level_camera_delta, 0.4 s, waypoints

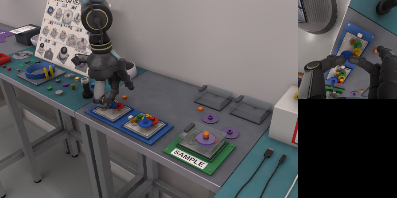R -144 489 804, 2 100 4, 31 -4 95, 7, tips 0 -17 158, 30 95 176, 0 13 160, -30 103 173. Camera 1348, -2 52 86, 100 5 0

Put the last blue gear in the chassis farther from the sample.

R500509500500500500493t500505497m500492496r500505497
